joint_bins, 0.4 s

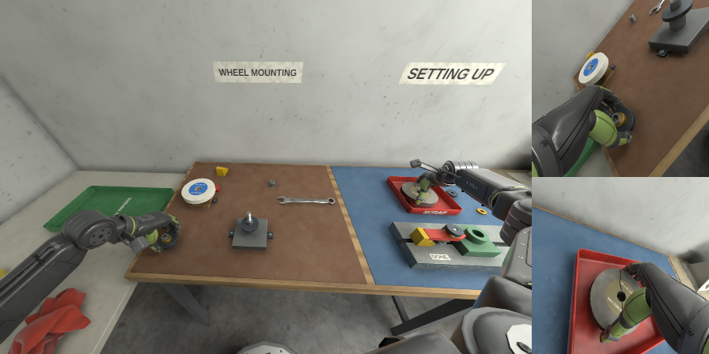R joints 72 74 -92 40 -91 37 -158, 447 -771 905, 2 0 -100, 65 -76 2, 96, tips 16 -22 119, 22 113 120, 4 111 123, -12 107 121, -28 103 103. L joints 38 51 -42 111 59 -67 6, 478 198 918, 0 1 -100, -80 60 1, 47, tips 15 -15 124, 21 -77 126, 4 -78 126, -12 -70 121, -27 -73 110. Torso joints 454. Base. Head -15 40. Camera 106 -25 1432, 74 -20 -65, -26 -97 0

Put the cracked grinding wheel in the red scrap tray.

120 123 129 119 136 123 122 255 131 110 123 129 150 122 128 142 126 127 134 126 128 129 127 129 127 128 128 127 127 128 87 128 128 128 128 128 128 128 128 128 128 128 128 128 128 128 128 128 128 128 128 128
